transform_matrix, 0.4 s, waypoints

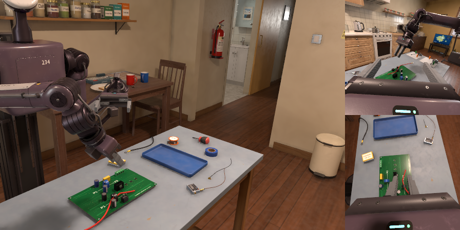R 618 -62 155, 5 58 -81, 100 -8 0, 24. L 433 107 239, 65 -75 -7, -75 -66 1, 110. Base. Camera 1176 -612 590, -51 79 -34, 83 56 5
right matrix: 0.064 0.997 0.048 0.618 0.809 -0.080 0.583 -0.062 0.585 0.002 -0.811 0.155; gripper: 0.024
left matrix: 0.053 -0.754 0.655 0.433 -0.049 -0.657 -0.753 0.107 0.997 0.008 -0.072 0.239; gripper: 0.110
base: 0.000 0.000 0.000

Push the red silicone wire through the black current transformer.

right matrix: 0.064 0.997 0.048 0.618 0.809 -0.080 0.582 -0.062 0.584 0.001 -0.812 0.156
left matrix: 0.052 -0.754 0.655 0.433 -0.049 -0.657 -0.752 0.107 0.997 0.007 -0.071 0.240
